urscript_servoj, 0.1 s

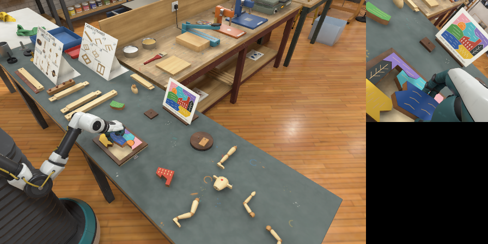R joints 10 23 110 21 -82 7, 483 -329 981, 0 0 -100, 100 2 0, 40, tips 14 19 124, 24 74 125, 6 74 125, -10 43 56, -22 42 51. Torso joints 453. Base. Camera 37 -1072 1887, 57 41 -71, 59 -81 0
servoj([0.1790, 0.4036, 1.9194, 0.3672, -1.4265, 0.1197])
rq_move(149)
set_thumb([0.014, 0.019, 0.124])
set_index([0.024, 0.074, 0.125])
set_middle([0.006, 0.074, 0.125])
set_ring([-0.010, 0.043, 0.056])
set_little([-0.022, 0.042, 0.051])
set_torso([0.453])
set_base([0.000, 0.000, 0.0000])

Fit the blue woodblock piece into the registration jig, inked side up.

rq_move(187)
set_thumb([0.016, 0.038, 0.120])
set_index([0.023, 0.064, 0.123])
set_middle([0.005, 0.065, 0.122])
set_ring([-0.010, 0.043, 0.055])
set_little([-0.021, 0.041, 0.051])
set_base([0.009, 0.031, -0.0746])
